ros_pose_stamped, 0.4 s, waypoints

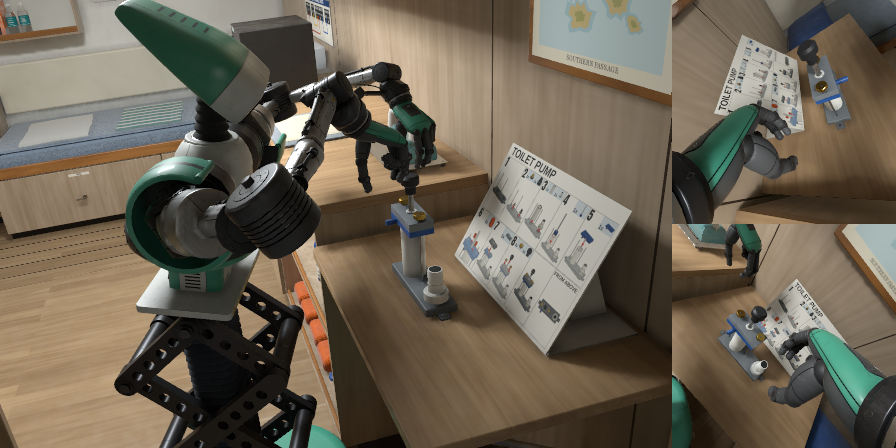R 374 -13 1109, 2 1 -100, 77 64 2, 54, tips 15 12 124, 24 81 125, 7 81 125, -10 40 66, -21 39 60. L 434 322 1025, 0 0 -100, -63 78 0, 34, tips 16 -22 124, 24 -71 126, 6 -72 126, -10 -40 66, -22 -39 59. Base. Camera 434 -1132 1550, -13 90 -42, 99 9 -10
right_pose: {position: {x: 0.3742, y: -0.0127, z: 1.1095}, orientation: {x: 0.425, y: 0.905, z: 0.010, w: 0.006}}
right_gripper: {position: 0.0537}
right_thumb: {thumb_x: 0.0151, thumb_y: 0.0123, thumb_z: 0.1242}
right_index: {index_x: 0.0242, index_y: 0.0809, index_z: 0.1254}
right_middle: {middle_x: 0.0067, middle_y: 0.0812, middle_z: 0.1255}
right_ring: {ring_x: -0.0098, ring_y: 0.0400, ring_z: 0.0662}
right_little: {little_x: -0.0211, little_y: 0.0394, little_z: 0.0596}
left_pose: {position: {x: 0.4336, y: 0.3220, z: 1.0246}, orientation: {x: 0.334, y: -0.943, z: 0.002, w: 0.002}}
left_gripper: {position: 0.0344}
left_thumb: {thumb_x: 0.0156, thumb_y: -0.0221, thumb_z: 0.1244}
left_index: {index_x: 0.0240, index_y: -0.0713, index_z: 0.1256}
left_middle: {middle_x: 0.0061, middle_y: -0.0717, middle_z: 0.1256}
left_ring: {ring_x: -0.0097, ring_y: -0.0401, ring_z: 0.0657}
left_little: {little_x: -0.0217, little_y: -0.0391, little_z: 0.0593}
base: {forward: 0.0000, left: 0.0000, turn_left: 0.000}

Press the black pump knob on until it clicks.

finished: true
